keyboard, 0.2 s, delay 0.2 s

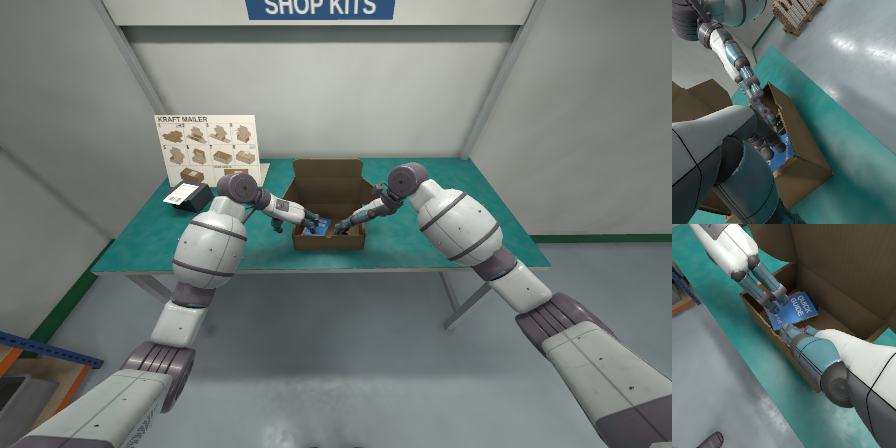R 79 572 415, -13 78 -62, -53 47 70, 35, tips 72 128 92, 38 177 119, 6 190 125. L -139 593 514, 3 96 29, -100 4 -1, 96, tips 22 0 153, 30 -116 154, 6 -116 154. Base. Head 0 48. Camera 1457, 0 74 67, 100 0 0

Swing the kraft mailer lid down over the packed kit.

R> x3 L> r9 s3
